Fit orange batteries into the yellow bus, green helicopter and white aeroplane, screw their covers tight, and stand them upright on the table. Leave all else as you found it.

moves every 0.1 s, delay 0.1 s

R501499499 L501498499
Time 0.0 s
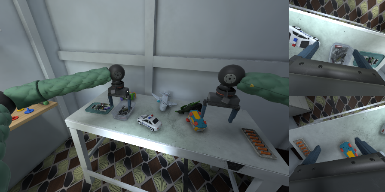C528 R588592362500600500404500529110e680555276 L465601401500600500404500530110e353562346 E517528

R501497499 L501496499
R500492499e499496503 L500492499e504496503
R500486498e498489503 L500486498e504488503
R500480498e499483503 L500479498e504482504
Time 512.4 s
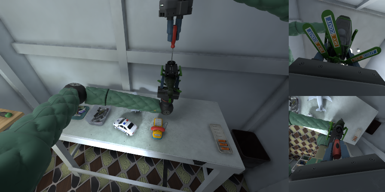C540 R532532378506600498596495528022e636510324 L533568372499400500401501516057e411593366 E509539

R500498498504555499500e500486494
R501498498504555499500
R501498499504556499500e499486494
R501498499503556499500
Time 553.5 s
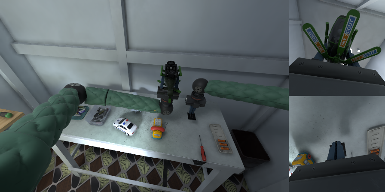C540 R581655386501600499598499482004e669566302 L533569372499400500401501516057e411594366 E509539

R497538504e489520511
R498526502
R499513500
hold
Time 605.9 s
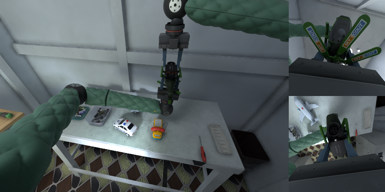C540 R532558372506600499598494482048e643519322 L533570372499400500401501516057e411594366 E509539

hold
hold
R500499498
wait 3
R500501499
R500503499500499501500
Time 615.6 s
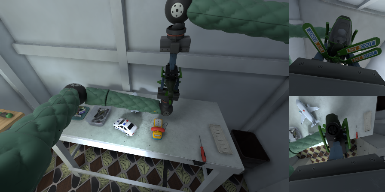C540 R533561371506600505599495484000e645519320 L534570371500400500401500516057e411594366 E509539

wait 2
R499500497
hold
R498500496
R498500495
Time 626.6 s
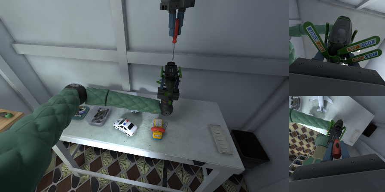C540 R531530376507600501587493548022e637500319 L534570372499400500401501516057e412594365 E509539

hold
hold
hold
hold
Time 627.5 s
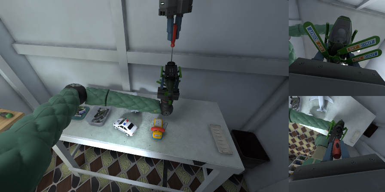C540 R531531377507600501587494548022e637501319 L533570372499400500401501516057e412594366 E509539

R500498497
hold
hold
hold
R499502498500499500500
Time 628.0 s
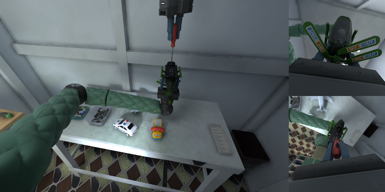C540 R531531376507600501587494548022e637501319 L533570372499400500401501516057e412594366 E509539

R500505498
R500503498
hold
hold
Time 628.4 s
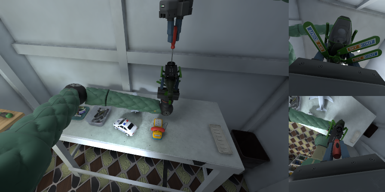C540 R531533376507600501587494549022e638502319 L533570372499400500401501516057e412594366 E509539

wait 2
R499500499500502499500
R500502500500505499500
R500504499501507500500
R500506499501510500500
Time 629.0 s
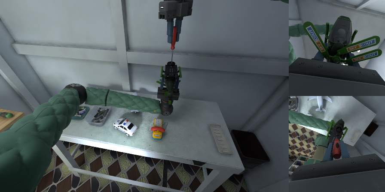C540 R532534376507600501590493544022e638502319 L533570372499400500401501516057e412594366 E509539

R500504499502528500500e498496499
R500502499504547501500e497488495
R500500498505557501500e498485493
R500501498505559501500e496484494
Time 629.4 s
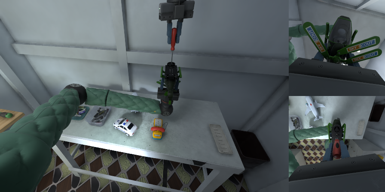C540 R532535376507600501599493485022e637496315 L533570372500400500401500516057e411594365 E509539

R500501498504558500500
R501502498504559500500e494484494
R501502498504558501500e494482492
R500501498504559501500
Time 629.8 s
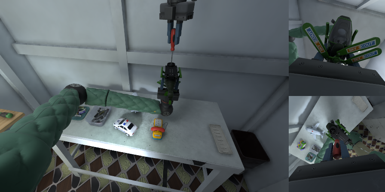C540 R532535376507600502553498415022e636487310 L534571372500400500401500516057e412594366 E509539

R500501497504558500500e491482493
R500501497504559500500
R500501497503558500500e488480493
R500501498503559500500
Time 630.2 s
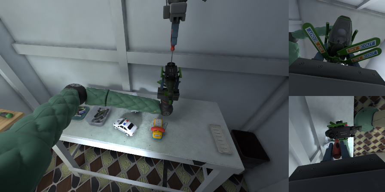C540 R532535376506600502469504405022e634477305 L534570372500400500401500516057e412594366 E509539

R499501498504558500500e484478492
R499502497504559500500
R500501497503559500500e481477491
R500501497503559500500
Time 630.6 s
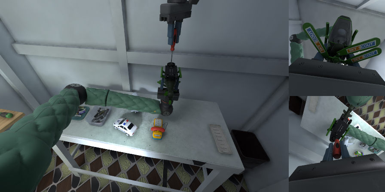C540 R532535376507600502408507462022e628466298 L534570372500400500401500516057e412594366 E509539

R499501498503559500500e477477491
R499501498504559500500e475476490
R499501498504558500500e473476490
R500501498503557500500e471477490
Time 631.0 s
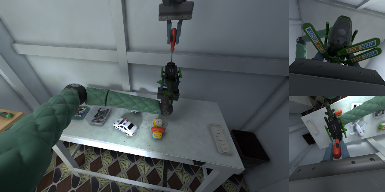C540 R531535376507600502412505546022e619454290 L534570372500400500401500516057e412594366 E509539

R500501498503558500500
R500501498503554500500e468479492
R500501498502535500500
R500500498500513500500
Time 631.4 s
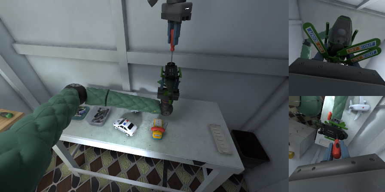C540 R531535376507600502464501593022e609445283 L534570372500400500401500516057e412594366 E509539

hold
R502501498
R501500497
R500495497e500507510
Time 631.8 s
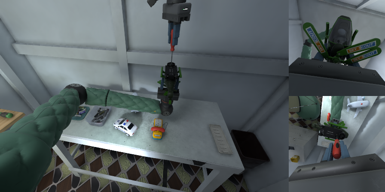C540 R531535376507600502466500594022e608444283 L534570372500400500401500516057e412594366 E509539

R499491497499497499500e507513515
R500492497498482499500e519523523
R501497498497466499500e523527526
R502499499497456500500
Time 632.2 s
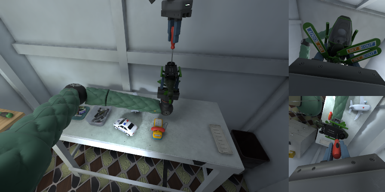C540 R531533376508600501443503582022e616451288 L534570372499400500401501516057e412594366 E509539

R501499499496449500500e522530526
R501499498496445499500
R500498497496442499500e517531525
R500498498496441499500
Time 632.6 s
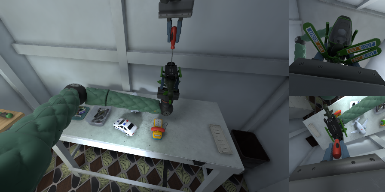C540 R532533376507600501401507515022e625462295 L533570372499400500401501516057e412594366 E509539

R500498499496441499500e513531524
R500499499495442499500e511529523
R500499499495441499500e509530523
R500499499496444499500e508529521
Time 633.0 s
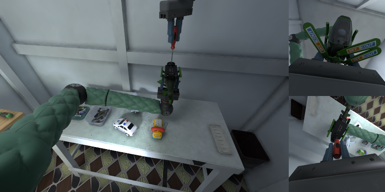C540 R532533376507600501426506433022e632474303 L533570372499400500401501516057e412594366 E509539

R500499499496447499500e504520515
R500498499496449499500e502517513
R499498499496447499500e503522516
R499499499496445500500e504527519
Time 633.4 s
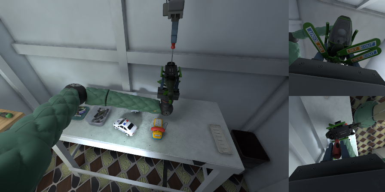C540 R532533376508600501495502400022e634481307 L533570372499400500401501516057e412594366 E509539

R499499500496442499500e504527519
R499499500496442499500e502527519
R498499499496441499500e501527518
R499498499496443499500e501526517
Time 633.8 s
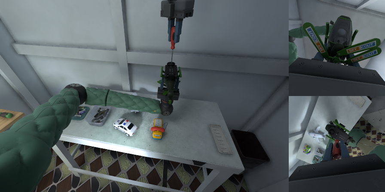C540 R532533376508600501573496432022e636490313 L533570372499400500401501516057e412594366 E509539

R499498498496442499500e500525516
R498499499496444499500
R498499499495445499500e498524515
R498499499495446499500
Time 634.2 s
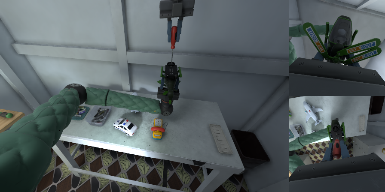C540 R532533376508600501599492510022e637499318 L533570372499400500401501516057e412594366 E509539

R499498498497459500500e498518511
R499499498499477500500
R499498498500490500500
hold
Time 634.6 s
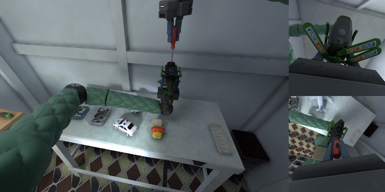C540 R531533376507600502587493550022e637503320 L533570372499400500401501516057e411594366 E509539

hold
hold
hold
R500499500499503500500
R501501500499506500500
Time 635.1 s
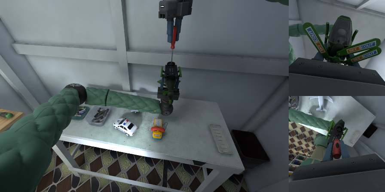C540 R531533376507600501587493549022e637503320 L533570372499400500401501516057e412594366 E509539

R500505500500508500500
R500507499501511500500
R500505499502528500500e500497499
R501503499503547501500e499489495
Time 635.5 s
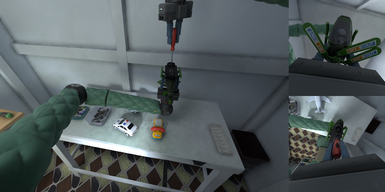C540 R532535377507600500596493527022e637503319 L533571372500400501401500516057e411595365 E509539

R501501498504557500500
R501501498504558500500e497486494
R500502499504559500500
R501502498504559499500e495483493
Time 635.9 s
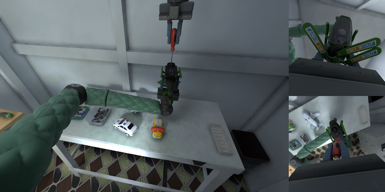C540 R532535377506600500583495445022e637494315 L534570372500400500401500516057e411594366 E509539

R501502498504558499500e494482493
R501501498504559499500e493481492
R500502497504559499500e492481493
R500502497504558499500e491482493
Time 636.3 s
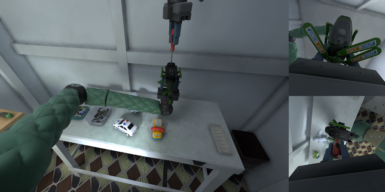C540 R532535377506600501512500401022e636485309 L534571372500400500401500516057e411594366 E509539

R500502497503559499500e489481493
R500502497503560499500e488480493
R500502497503559499500e486479493
R500502497503559500500e485479492
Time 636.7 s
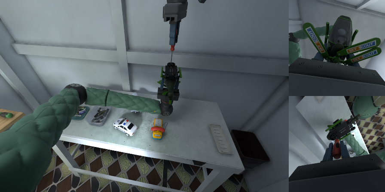C540 R532535376506600501432505427022e632474303 L534571372500400500401500516057e412594366 E509539

R500502497503558500500e483479493
R499502497503558499500e481479493
R499502497502559499500e478478493
R499502497502558500500e477478492
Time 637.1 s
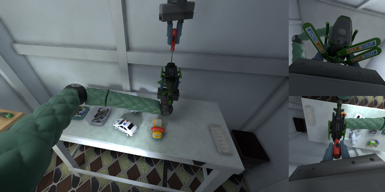C540 R532535376507600501400506505022e626463296 L534571372500400500401500516057e412594366 E509539

R499502498503559500500
R499502498503559500500e472477491
R499502498503559500500
R499502498503556500500e468478491
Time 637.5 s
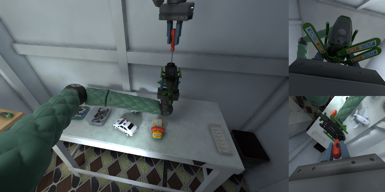C540 R532535377506600501439503579022e616451288 L534570372500400500401500516057e412594366 E509539

R500502498502535500500
hold
hold
hold
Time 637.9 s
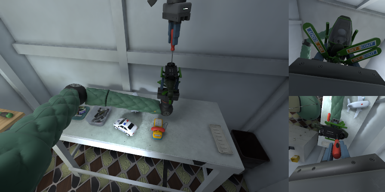C540 R532535377506600501466501594022e611446285 L534570372500400500401500516057e412595366 E509539

R501497498e500507512
R499491497499498499500e507513515
R499491497498483499500e518523523
R500496498497466500500e522528525
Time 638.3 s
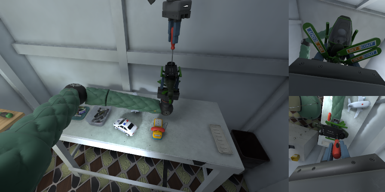C540 R531533376507600500456503590022e615450288 L534570372499400500401501516057e412594366 E509539

R502499499497456500500e521529525
R501499498496448500500e520531525
R501498498496444500500e519531525
R500498498496441500500
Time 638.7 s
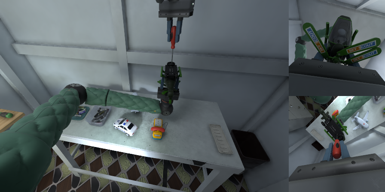C540 R532533376507600500407506536022e625461295 L533570372499400500401501516057e412594366 E509539

R500498498496442500500e515532525
R500499498496441500500e512531523
R501499499496444499500
R500499499496448499500e507528521
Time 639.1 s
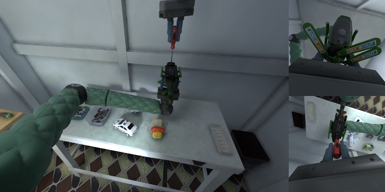C540 R532533376507600500412506453022e632473303 L533570372499400500401501516057e412594366 E509539

R500499499496449500500e503519515
R500499499496447500500e503518513
R499498499497445500500e504523517
R499498499496443500500e504527520
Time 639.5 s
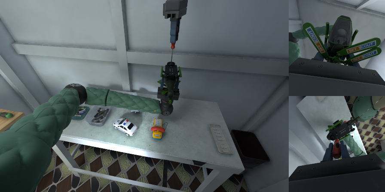C540 R532533376507600500472502404022e634481307 L533570372499400500401501516057e412594366 E509539

R500499500496441500500e503528520
R499500500496441500500
R499499500496442500500e501527518
R499498499496441499500
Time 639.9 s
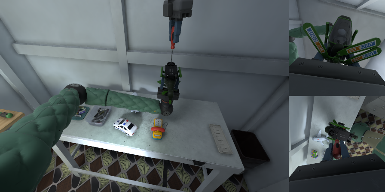C540 R532533377507600500556496417022e636491313 L533570372499400500401501516057e412594366 E509539

R498498499497441500500e499525516
R498499499496443500500
R499498498496444500500e498523515
R498499498496445500500
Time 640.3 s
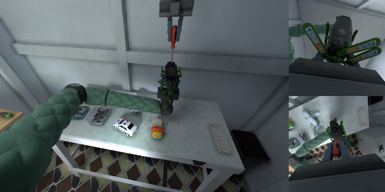C540 R532533377507600500599493489022e637500318 L533570372499400500401501516057e412594366 E509539

R498499498497445500500e497522514
R498499499497457500500e497514509
R499498499499478500500e497502503
R499498498500491500500
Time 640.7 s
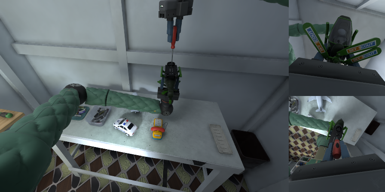C540 R531533377507600500588494547022e637504320 L533570372499400500401501516057e411594365 E509539

hold
hold
hold
hold
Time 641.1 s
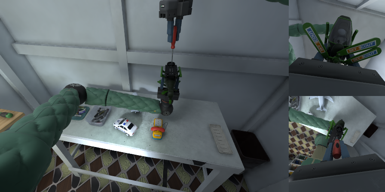C540 R531533377507600500587494549022e637503320 L533570372499400500401501516057e412594366 E509539

R500500500500503500500
R500501500499506500500
R500504499500507500500
R499507499501510500500e499502502
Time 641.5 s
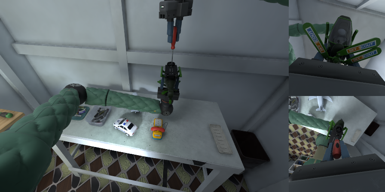C540 R532534377507600499590494543022e637504320 L533570372499400500401501516057e412594366 E509539

R500505499502528500500e498495499
R500501498503547500500e498489496
R500500498504556500500
R500500498504557500500e496485494
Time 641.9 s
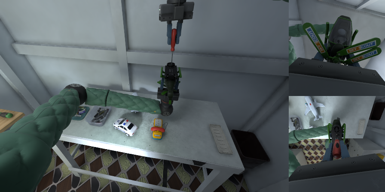C540 R532536377507600499599493485022e637498317 L533570372499400500401501516057e412594366 E509539

R500501499504558500500
R500501498504558500500e495483493
R500501498504559500500
R500500498504559500500e494482492
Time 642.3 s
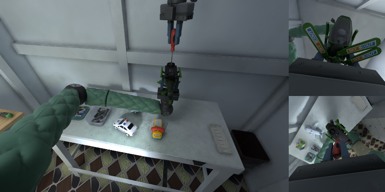C540 R532536377507600499553496415022e636489312 L533570372499400500401501516057e412595366 E509539

R500501498504559500500
R499501498505559499500e491481492
R499501498505558499500e489479492
R499501498505558499500e488479491
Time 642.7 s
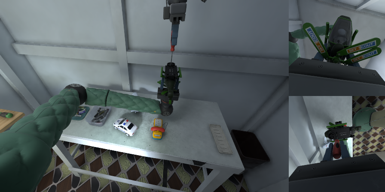C540 R532536376506600499469501405022e633479306 L534570372500400501401500516057e412595366 E509539

R499501498505558499500e487479491
R500501498505559499500e484478491
R500500499504559499500
R500501499504559499500e480477492
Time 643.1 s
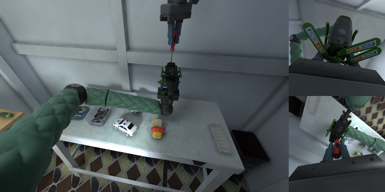C540 R532535376505600499408505462022e629468300 L534570372500400501401500516057e412594366 E509539

R499502499504558498500
R499501499504559497500e474474490
R500501499504558497500e471474489
R500501499504558498500e469474488
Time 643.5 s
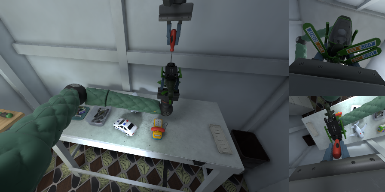C540 R531536376505600499411505546022e620456292 L534570372500400500401500516057e412594366 E509539

R501501499504559498500
R501500499504554497500e466478491
R501496499502534497500
R500491499500509498500e497505510
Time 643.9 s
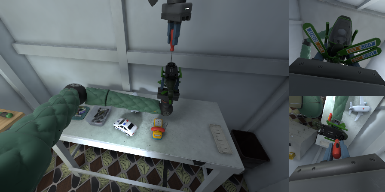C540 R531535377505600500464502593022e610446285 L534570372500400500401500516057e412594366 E509539

R502492499499485498500e517522522
R503497499498467499500e523528526
R502499498497457501500e521528525
R501498497496448501500
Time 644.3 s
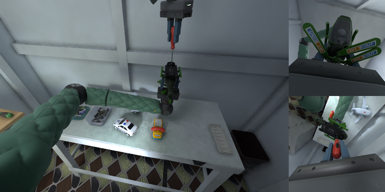C540 R531534377507600500430505571022e618454291 L534570372499400500401501516057e412594366 E509539

R500498497496443500500e520532526
R500498498496442500500
R500498498496443500500e515531524
R501499499496442500500e513531523
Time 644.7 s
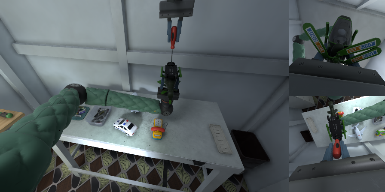C540 R532533376507600500400507494022e628466299 L533570372499400500401501516057e412594366 E509539

R501499499496441500500e511531523
R500499499496442500500e509531523
R500499499496442500500e506527520
R500498499496447500500e503519515
